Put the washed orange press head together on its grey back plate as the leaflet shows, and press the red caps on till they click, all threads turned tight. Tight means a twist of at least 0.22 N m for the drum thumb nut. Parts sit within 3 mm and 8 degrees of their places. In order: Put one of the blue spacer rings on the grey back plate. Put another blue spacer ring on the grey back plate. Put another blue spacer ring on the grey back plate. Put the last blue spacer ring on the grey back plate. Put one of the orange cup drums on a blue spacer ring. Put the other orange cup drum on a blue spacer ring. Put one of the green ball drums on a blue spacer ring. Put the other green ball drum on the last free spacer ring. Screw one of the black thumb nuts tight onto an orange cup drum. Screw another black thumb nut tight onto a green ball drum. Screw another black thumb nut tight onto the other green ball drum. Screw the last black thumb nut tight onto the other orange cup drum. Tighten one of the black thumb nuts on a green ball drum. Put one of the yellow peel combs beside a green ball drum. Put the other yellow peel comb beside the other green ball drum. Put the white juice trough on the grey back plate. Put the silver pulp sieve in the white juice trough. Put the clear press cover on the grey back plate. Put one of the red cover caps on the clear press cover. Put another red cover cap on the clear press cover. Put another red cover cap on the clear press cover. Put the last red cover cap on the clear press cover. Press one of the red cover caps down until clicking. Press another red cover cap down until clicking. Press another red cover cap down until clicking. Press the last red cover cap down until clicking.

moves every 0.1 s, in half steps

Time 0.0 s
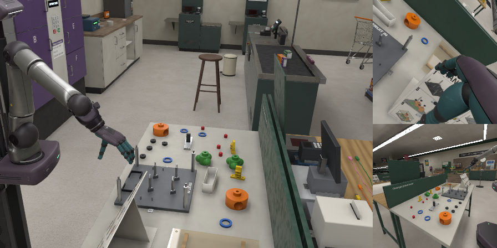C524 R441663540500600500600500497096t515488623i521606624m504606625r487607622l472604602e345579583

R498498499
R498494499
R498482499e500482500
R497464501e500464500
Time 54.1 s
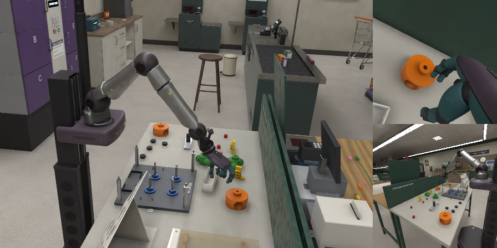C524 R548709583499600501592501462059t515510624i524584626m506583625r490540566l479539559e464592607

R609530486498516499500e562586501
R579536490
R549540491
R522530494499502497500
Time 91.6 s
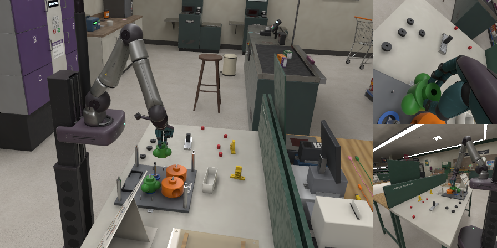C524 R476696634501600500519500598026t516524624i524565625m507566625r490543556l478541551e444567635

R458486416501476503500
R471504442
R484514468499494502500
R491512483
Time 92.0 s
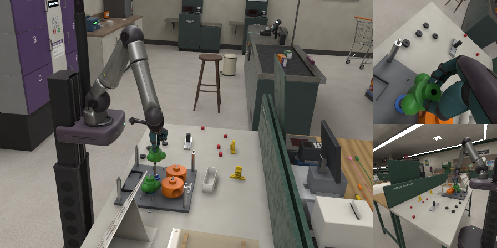C524 R471695623500600501509499600026t516524624i524565625m507566625r490543556l478541551e446569631

hold
hold
hold
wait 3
R500498500
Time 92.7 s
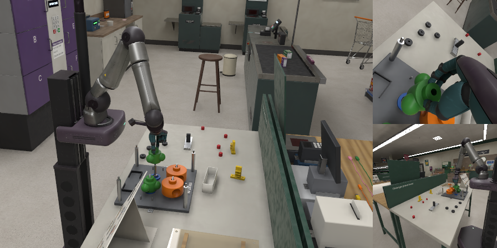C524 R470696622500600500508500600026t516524624i524565625m507566625r490543556l478541551e446569631

hold
hold
hold
R496502502501498498500
R496506502
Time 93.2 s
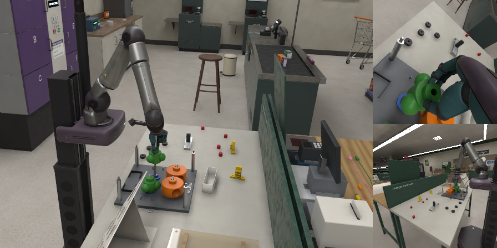C524 R471696622500600500508500600026t516524624i524565625m507566625r490543556l478541551e447569631

R496512502501498498500
R497514501
R498516499
R498518499
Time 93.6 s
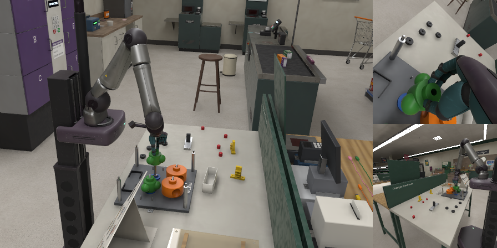C524 R470699622500600501507499600026t516524624i524565625m507566625r490543556l478541551e449571630

R498524499
R498532499
R498546499
R496560500
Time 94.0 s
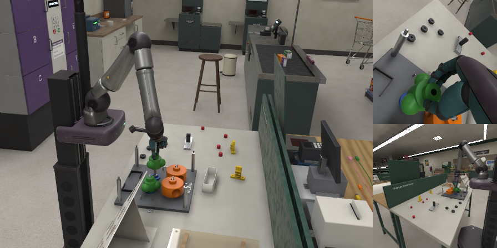C524 R471704622500600501507499600026t516524624i524565625m507566625r490543556l478541551e453574628

R496564500
R496560500
R497546501
R498534499
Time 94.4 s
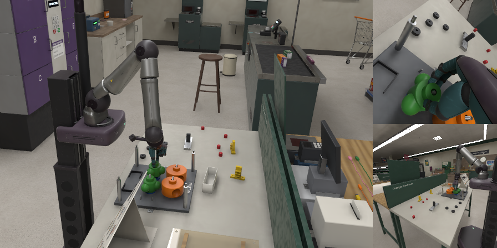C524 R470715622500600501507499600026t516524624i524565625m507566625r490543556l478541551e461582624

R498522499
R498514499
R497508501
hold
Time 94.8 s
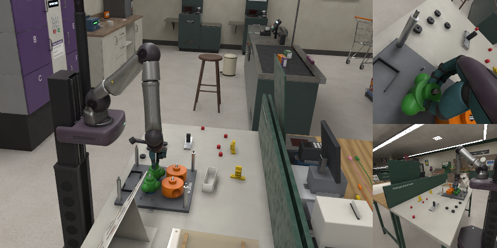C524 R470718622500600501507499600026t516524624i524565625m507566625r490543556l478541551e463584622

hold
R498502499500498500500t501520495i499491498m499489497
R498500499t500507499i500497499m500496499
Rt500499500i500501500m500501500
R498496499t500497500i500503500m500503500
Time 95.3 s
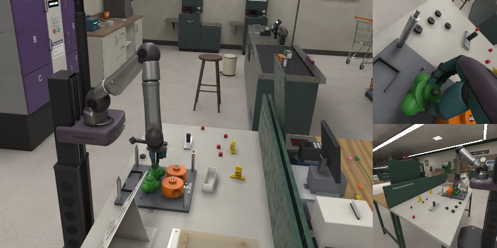C524 R470718622500600500506500600028t516523625i524566625m506567626r490543556l478541551e463584623

R498480499t500495500i500505500m500505500
R497458501t500487499i500515500m500516499r500498504l500500503
R498430503t499490500m500513500r500499503l500499503
R499410509t499494500i499509500r500498507l501498506
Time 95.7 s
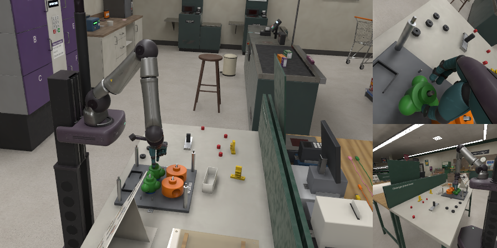C524 R470714622500600500506500600047t516515624i524576625m506577625r490542558l478541552e460580625

R502392520m500501500r500499504
R507386536500502500500t500501500r500500504l500500503
R515400566r500500502l500500502
R522424594r500500502l500500502
